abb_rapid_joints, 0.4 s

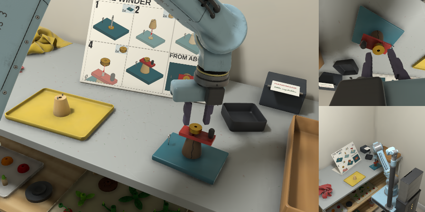R joints -2 33 -38 102 8 63 84, 511 -210 933, 0 0 -100, -54 84 0, 33. Torso joints 452. Base. Camera -37 -313 1287, 80 30 -52, 40 -92 7
MoveAbsJ [-1.9,32.8,-38.2,102.0,7.7,62.7,83.8], vmax, fine, tool0;
g_MoveTo 33.3;
Set_torso [452.4];
Set_base [0.0,0.0,0.0];

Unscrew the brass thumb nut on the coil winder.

MoveAbsJ [-9.9,37.7,-51.7,105.3,18.4,64.2,119.5], vmax, fine, tool0;
g_MoveTo 32.7;
